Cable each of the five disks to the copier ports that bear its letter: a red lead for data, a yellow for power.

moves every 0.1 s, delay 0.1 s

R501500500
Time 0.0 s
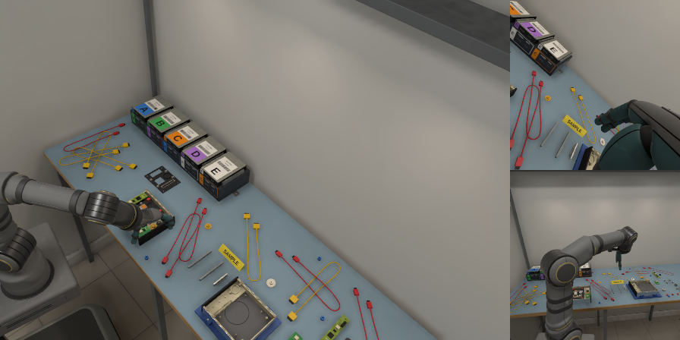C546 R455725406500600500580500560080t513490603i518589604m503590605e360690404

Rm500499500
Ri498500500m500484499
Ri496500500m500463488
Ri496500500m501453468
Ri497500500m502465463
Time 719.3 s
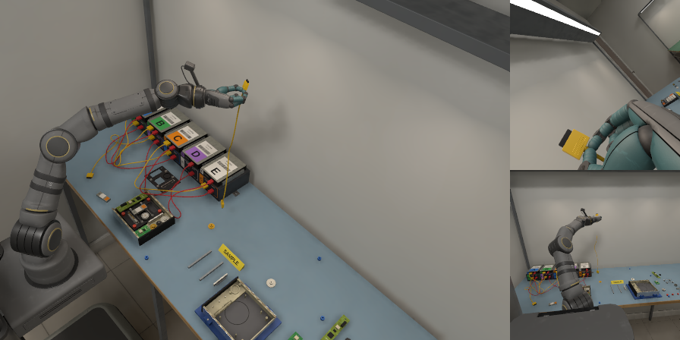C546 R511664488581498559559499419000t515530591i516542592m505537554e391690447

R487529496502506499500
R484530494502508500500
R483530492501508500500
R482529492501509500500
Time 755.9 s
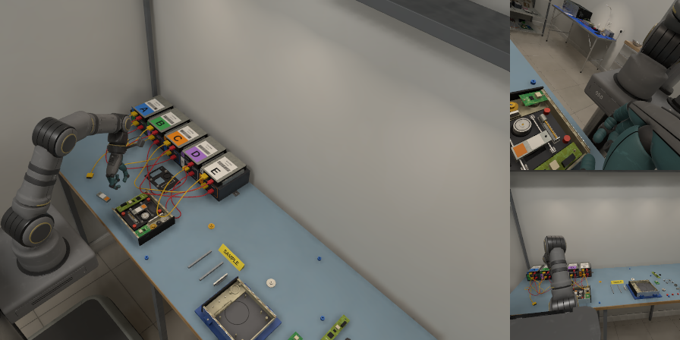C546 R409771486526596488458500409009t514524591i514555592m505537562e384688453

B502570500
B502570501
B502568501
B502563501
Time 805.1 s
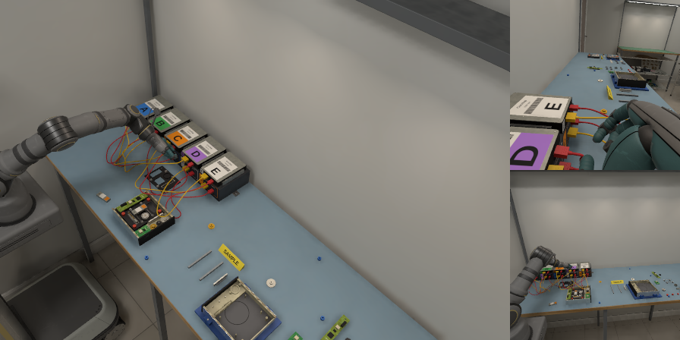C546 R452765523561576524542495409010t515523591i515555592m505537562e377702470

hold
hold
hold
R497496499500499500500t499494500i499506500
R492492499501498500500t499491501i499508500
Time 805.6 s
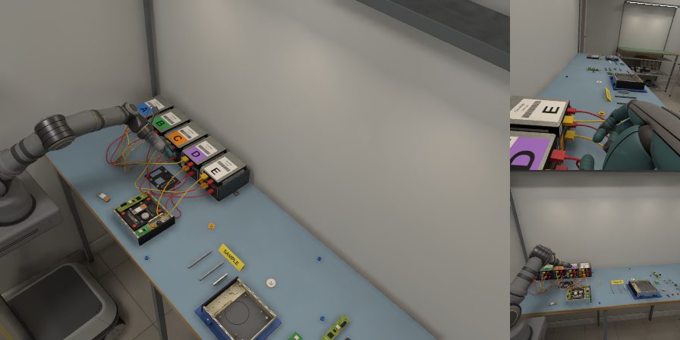C546 R451763522560576524542495409009t515524591i515555592m505536563e377701470

R482484500503495501500t499493500
R473477500505492501500t499496499
R463468500506489501500e470466474
R455463501508487501500
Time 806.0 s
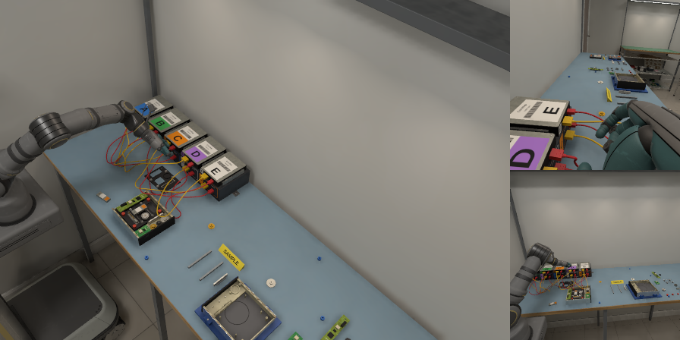C546 R447760522559576528545497411021t514516591i514563592m505536563e374697467

R449463503508486502500
R445467505509485502500t500498500i500503499
R441474509508484502500t499493502i499508502e438465482
R439482512509483501500t499492503i499508503e437471486
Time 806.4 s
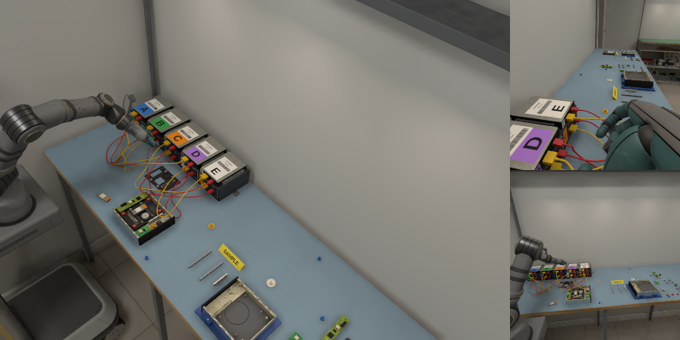C546 R433749524554573542557505418023t513515590i514564592m505536563e361685459

R437490515508483502500i499506502e452482481
R436495517509483502500t500497501
R436497518509483502500
R437494519509483502500
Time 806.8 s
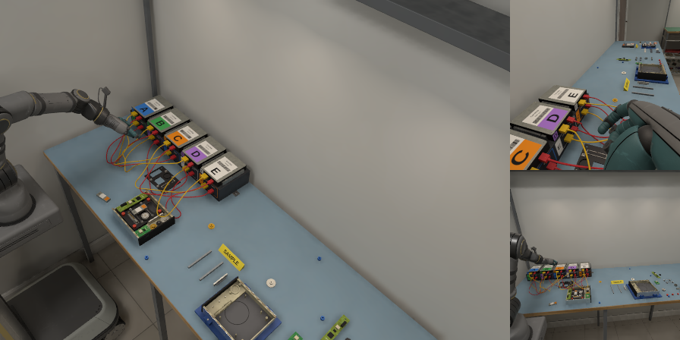C546 R414744528544569557570512430034t513507593i512572594m505536563e345678453

R442492517509484502500
R448492515508485502500
R460494512507488501500e508508480
R472496509505492501500
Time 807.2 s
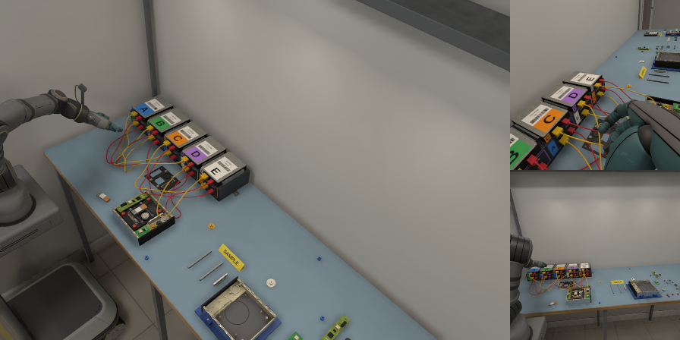C546 R395742534532565569581519444035t513507593i512572594m505536563e347681443

R484498505503495501500
R493499503
hold
hold
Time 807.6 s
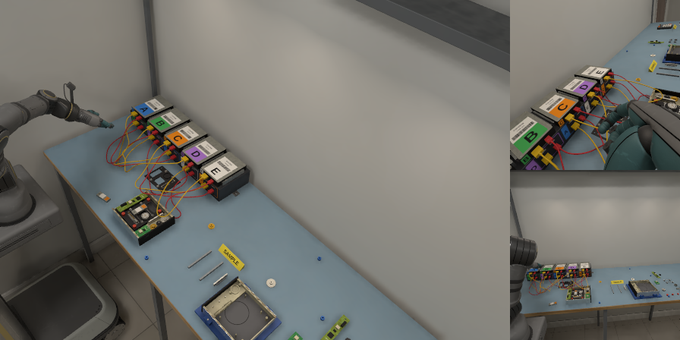C546 R388741536527562574584522451035t513507593i512572594m505536563e349682440

hold
hold
hold
R501500501
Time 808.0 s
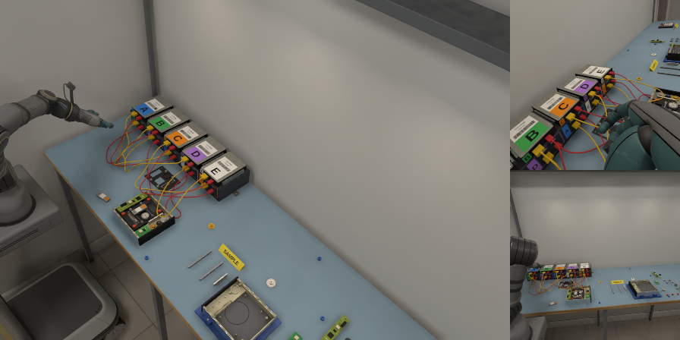C546 R388741536526562574584523451035t513507593i512572594m505536563e349682439

hold
hold
hold
hold
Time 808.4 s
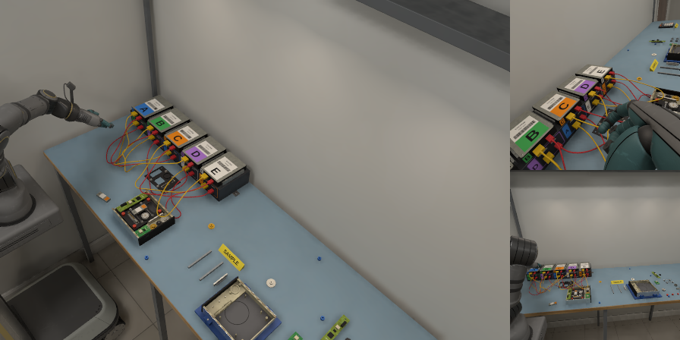C546 R388741536526562574584523451035t513507593i512572594m505536563e349682440

done
